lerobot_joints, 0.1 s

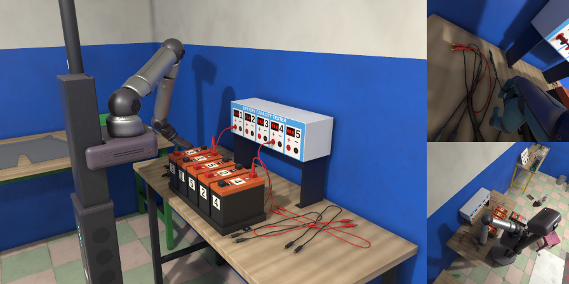R joints -28 61 22 113 77 -53 -18, 406 229 878, 0 0 -100, 90 -43 0, 11, tips 18 29 106, 18 66 108, 7 44 74, -10 40 66, -21 39 59. Torso joints 829. Base. Camera -305 -1214 1502, 49 81 -32, 85 -52 -2
{"j1.pos": -28.4, "j2.pos": 61.0, "j3.pos": 21.7, "j4.pos": 113.0, "j5.pos": 77.0, "j6.pos": -52.6, "j7.pos": -18.5, "grip.pos": 12, "thumb_x.pos": 17.5, "thumb_y.pos": 28.5, "thumb_z.pos": 106.0, "index_x.pos": 17.5, "index_y.pos": 65.7, "index_z.pos": 107.6, "middle_x.pos": 6.6, "middle_y.pos": 43.9, "middle_z.pos": 74.1, "ring_x.pos": -9.9, "ring_y.pos": 40.5, "ring_z.pos": 65.8, "little_x.pos": -21.4, "little_y.pos": 39.5, "little_z.pos": 59.4, "t1.pos": 828.7, "forward.pos": 0.0, "left.pos": 0.0, "turn_left.pos": 0.0}

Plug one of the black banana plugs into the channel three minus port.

{"j1.pos": -23.4, "j2.pos": 63.6, "j3.pos": 22.5, "j4.pos": 99.0, "j5.pos": 92.6, "j6.pos": -55.3, "j7.pos": -30.4, "grip.pos": 12, "thumb_x.pos": 16.8, "thumb_y.pos": 27.9, "thumb_z.pos": 106.0, "index_x.pos": 17.1, "index_y.pos": 65.6, "index_z.pos": 107.6, "middle_x.pos": 6.6, "middle_y.pos": 44.0, "middle_z.pos": 74.1, "ring_x.pos": -9.9, "ring_y.pos": 40.5, "ring_z.pos": 65.9, "little_x.pos": -21.2, "little_y.pos": 38.9, "little_z.pos": 60.0, "t1.pos": 828.6, "forward.pos": -0.1, "left.pos": 0.0, "turn_left.pos": 0.0}
